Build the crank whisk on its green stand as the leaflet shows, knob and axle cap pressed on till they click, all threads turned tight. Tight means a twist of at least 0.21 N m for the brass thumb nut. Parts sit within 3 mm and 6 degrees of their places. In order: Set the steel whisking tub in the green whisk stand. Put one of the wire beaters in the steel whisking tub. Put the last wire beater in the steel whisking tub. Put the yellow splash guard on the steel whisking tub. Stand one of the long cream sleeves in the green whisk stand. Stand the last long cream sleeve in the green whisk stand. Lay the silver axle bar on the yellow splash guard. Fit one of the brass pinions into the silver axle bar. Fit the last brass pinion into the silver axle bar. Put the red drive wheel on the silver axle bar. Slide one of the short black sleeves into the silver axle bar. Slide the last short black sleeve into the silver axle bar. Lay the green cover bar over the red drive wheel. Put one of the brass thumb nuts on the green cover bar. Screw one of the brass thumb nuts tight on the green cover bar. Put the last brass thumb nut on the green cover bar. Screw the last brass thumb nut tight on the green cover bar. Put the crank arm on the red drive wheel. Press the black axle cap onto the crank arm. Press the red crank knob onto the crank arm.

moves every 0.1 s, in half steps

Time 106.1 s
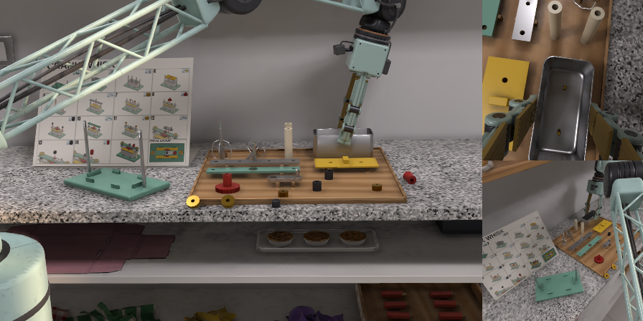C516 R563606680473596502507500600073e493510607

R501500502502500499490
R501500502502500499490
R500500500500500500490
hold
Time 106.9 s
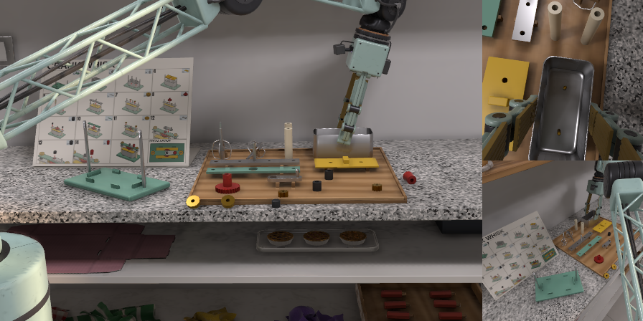C516 R564606680473596502506500600073e493510607

hold
hold
R500482500
R498462496500502500500
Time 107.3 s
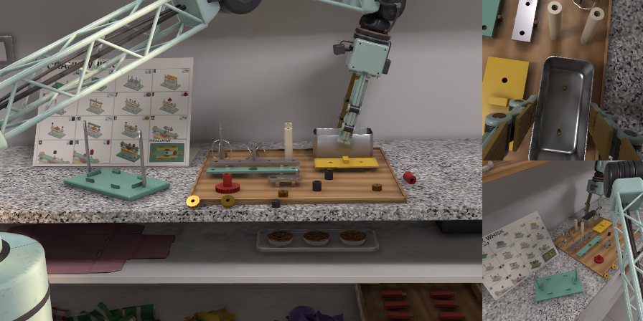C516 R563605680473596502507500600073e493509607

R484454475500504500500
R467460452500506500500
R454462436502510499500
R448460430500510500500
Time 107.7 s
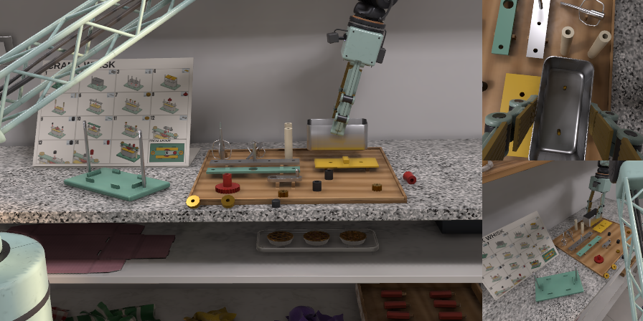C516 R557597672474596504512499599073e487489599

R441460430498510501500
R429460434496512502500
R416464446496512502500
R406466465496510502500
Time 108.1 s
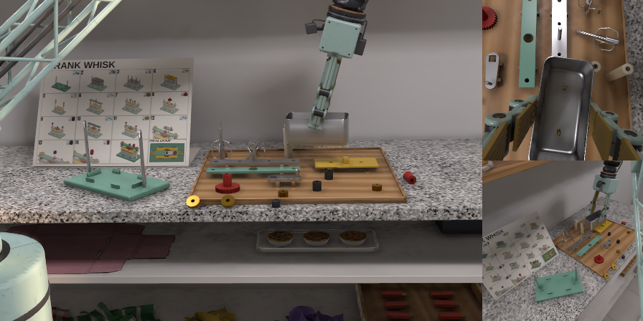C516 R542589658475597508521497598073e474465587

R398470485495510503500
R394474499495508503500
R395478508497508504500
R394482510497508504500
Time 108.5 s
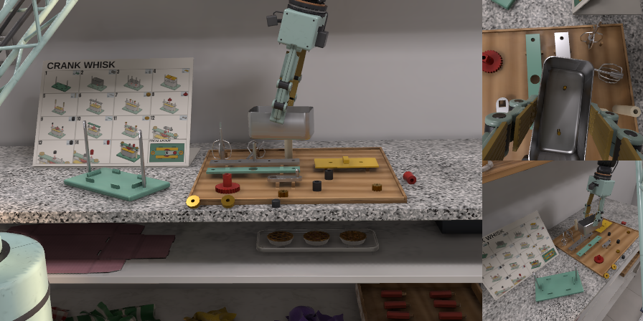C516 R520584656476597509529498596073e458449583

R394486510497510504500
R390490512497510504500
R392494511500510504500
R393500509500510504500
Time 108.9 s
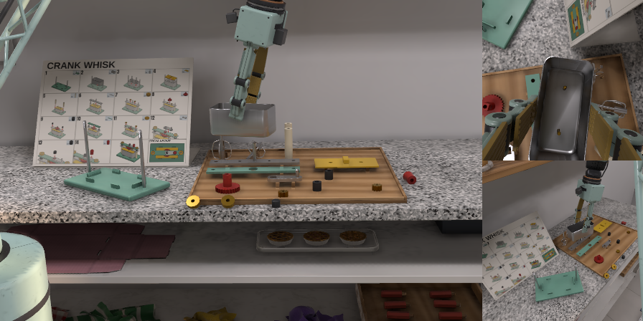C516 R496583658477597510536499593073e443439580

R395506508499510503500
R393514509499508503500
R395518508499508503500
R396522507500510504500
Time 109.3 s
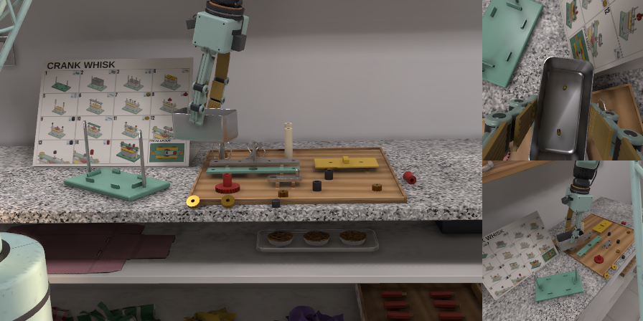C516 R473586659477597512543499590073e430432579

R395524500500510504500
R397528495501510502500
R397526483501512502500
R400526472499512503500
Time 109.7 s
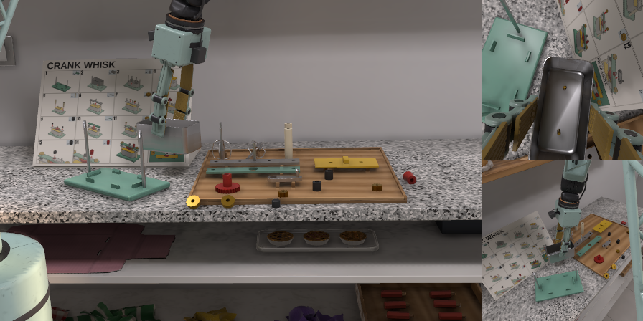C516 R453591658478597514550499587073e419427577

R405522461500510504500
R410522449500510504500
R419520440499512503500
R431518437499510503500
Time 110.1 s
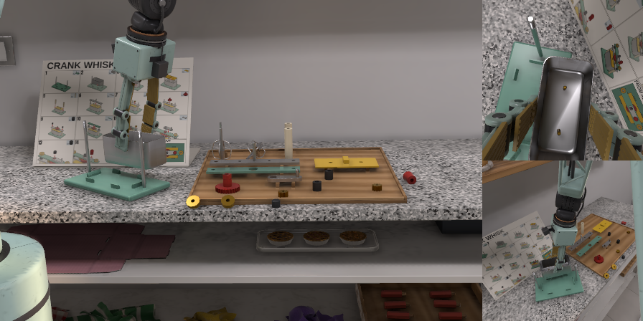C516 R433597648479596517558498582073e409422571

R446512443497508504500
R463508457
R478504473497502504500
R492502489
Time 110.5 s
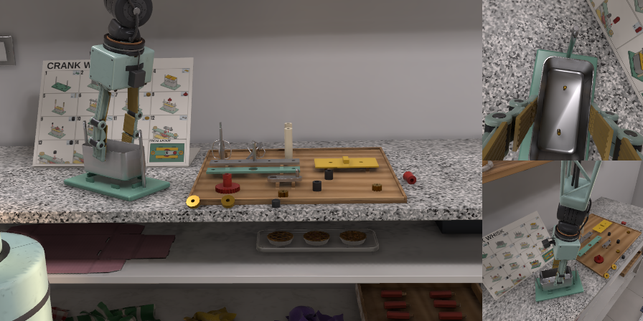C516 R423599637480596518562498578073e405419566

hold
R501500502498500501500
hold
hold
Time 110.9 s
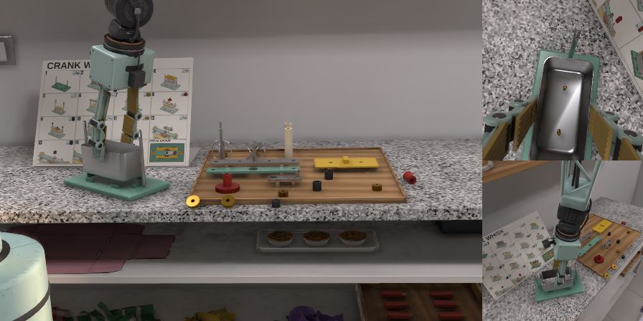C516 R422600636479596517563500578073e406420567

R503508501
R504518503
R504522503
R503516501
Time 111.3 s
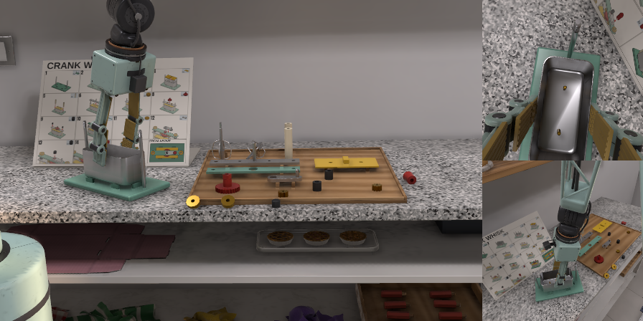C516 R423603637479596517563500578073e408421569

R500508500
hold
hold
hold
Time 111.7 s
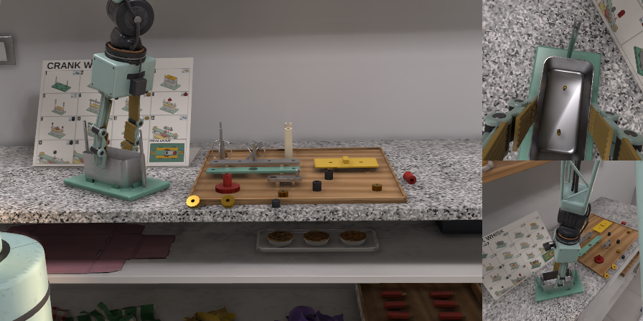C516 R423604637479596517563500578073e408421570

R500500500500500500515
hold
hold
hold
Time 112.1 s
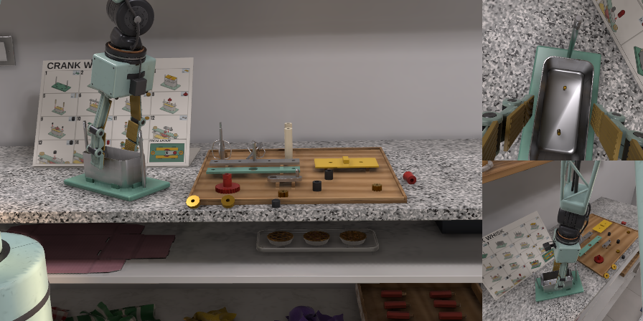C516 R423604637479596517563500578088e408422570

hold
hold
R503480501
R506458503
R523440513501500502500
